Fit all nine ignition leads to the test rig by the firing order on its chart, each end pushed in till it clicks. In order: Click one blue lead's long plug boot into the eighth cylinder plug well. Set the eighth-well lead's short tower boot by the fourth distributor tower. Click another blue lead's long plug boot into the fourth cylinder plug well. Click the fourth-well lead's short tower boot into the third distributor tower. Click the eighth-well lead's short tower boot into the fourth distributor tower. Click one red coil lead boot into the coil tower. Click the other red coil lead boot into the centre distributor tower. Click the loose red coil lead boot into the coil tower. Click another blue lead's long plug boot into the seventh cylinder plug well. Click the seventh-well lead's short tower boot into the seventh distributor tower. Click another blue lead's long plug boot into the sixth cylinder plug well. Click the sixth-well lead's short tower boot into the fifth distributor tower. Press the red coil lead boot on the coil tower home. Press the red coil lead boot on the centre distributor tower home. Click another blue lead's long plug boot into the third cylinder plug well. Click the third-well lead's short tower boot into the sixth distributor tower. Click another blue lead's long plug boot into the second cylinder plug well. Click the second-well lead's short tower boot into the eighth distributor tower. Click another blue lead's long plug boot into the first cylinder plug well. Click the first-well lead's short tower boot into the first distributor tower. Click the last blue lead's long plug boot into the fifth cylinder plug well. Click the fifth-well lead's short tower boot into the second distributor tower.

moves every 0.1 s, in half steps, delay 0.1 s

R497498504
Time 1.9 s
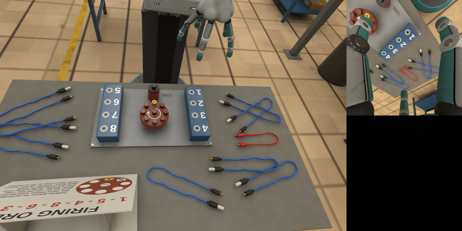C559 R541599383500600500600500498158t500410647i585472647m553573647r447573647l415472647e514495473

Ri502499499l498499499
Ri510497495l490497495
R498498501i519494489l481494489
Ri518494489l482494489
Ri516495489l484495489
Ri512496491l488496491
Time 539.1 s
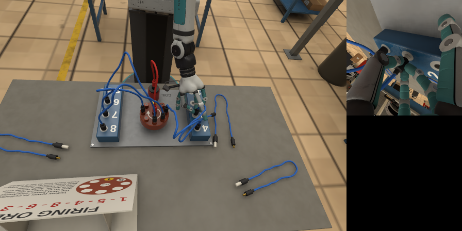C559 R544664358533580450581503559010t500486645i589471645m505507643r491513647l411471645e510521431

hold
hold
hold
hold
hold
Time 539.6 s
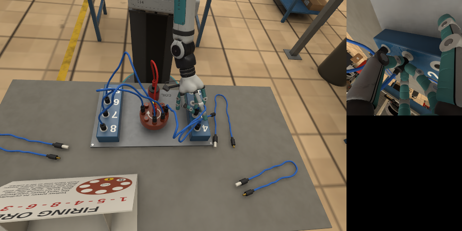C559 R544664358533580450581503559010t500486645i589471645m505507643r491513647l411471645e510521431

hold
hold
hold
hold
hold
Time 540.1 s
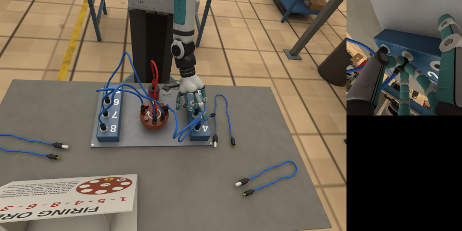C559 R544664358533580450581503559010t500486645i589471645m505507643r491513647l411471645e510521431

hold
hold
hold
hold
hold
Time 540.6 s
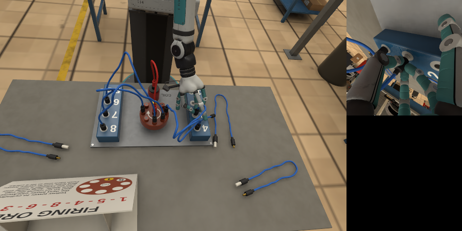C559 R544664358533580450581503559010t500486645i589471645m505507643r491513647l411471645e510521431

hold
hold
hold
hold
hold
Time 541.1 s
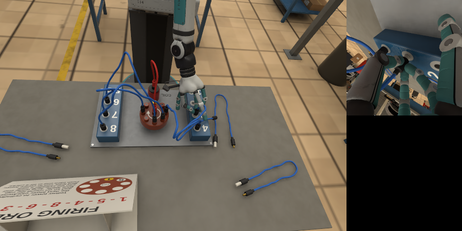C559 R544664358533580450581503559010t500486645i589471645m505507643r491513647l411471645e510521431

hold
hold
hold
hold
hold
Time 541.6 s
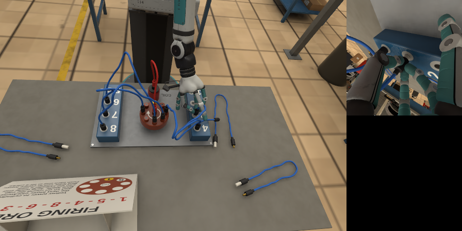C559 R544664358533580450581503559010t500486645i589471645m505507643r491513647l411471645e510521431

hold
hold
hold
hold
hold
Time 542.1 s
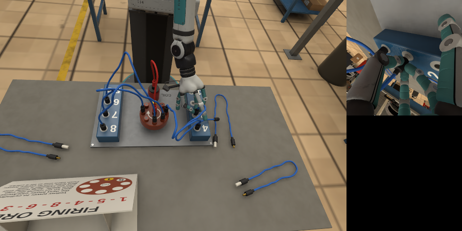C559 R544664358533580450581503559010t500486645i589471645m505507643r491513647l411471645e510521431

hold
hold
hold
hold
hold
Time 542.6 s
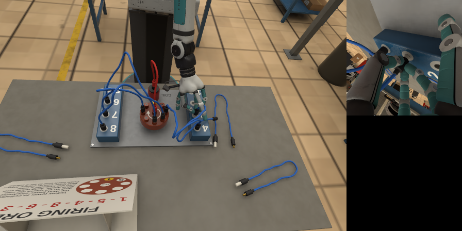C559 R544664358533580450581503559010t500486645i589471645m505507643r491513647l411471645e510521431

hold
hold
hold
hold
hold
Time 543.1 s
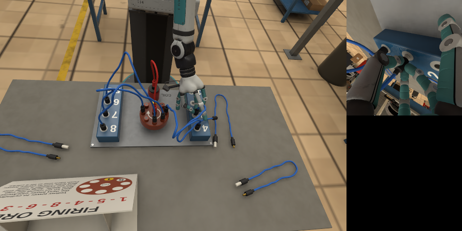C559 R544664358533580450581503559010t500486645i589471645m505507643r491513647l411471645e510521431

hold
hold
hold
hold
hold
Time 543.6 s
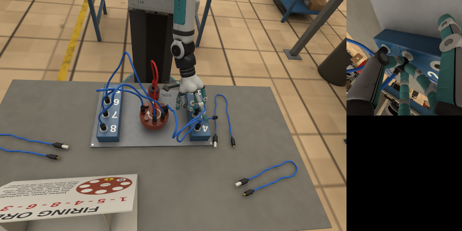C559 R544664358533580450581503559010t500486645i589471645m505507643r491513647l411471645e510521431

hold
hold
hold
hold
hold
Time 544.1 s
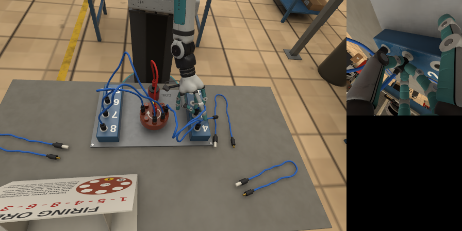C559 R544664358533580450581503559010t500486645i589471645m505507643r491513647l411471645e510521431

hold
hold
hold
hold
hold
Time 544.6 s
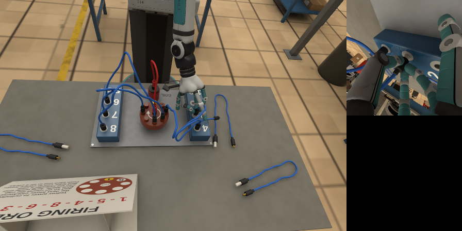C559 R544664358533580450581503559010t500486645i589471645m505507643r491513647l411471645e510521431

hold
hold
hold
hold
hold
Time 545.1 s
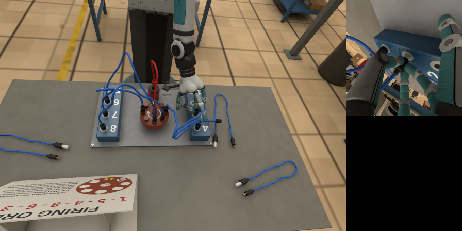C559 R544664358533580450581503559010t500486645i589471645m505507643r491513647l411471645e510521431

Ri500500499r507489494
Rt500503498i507498496m501501500r503494496l493498497
Rt500495500i515495491m506508502r498502498l487496492
Rt500490501i517495490m509513503r495506499l483495489
Rt500490502i513496491m509511503r494507500l484495488
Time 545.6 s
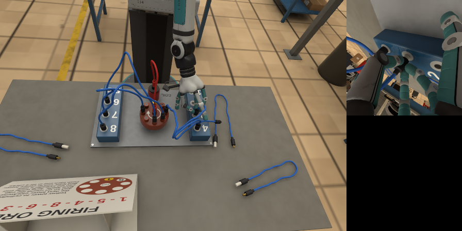C559 R544664358533580450581503559016t500483645i599468640m508511644r490515646l403468641e510521431

Ri511496491l483495486
Rr498502501l487496488
Rl490497490
R500496500i502500498m500501500
R503496496507498501500l497499497
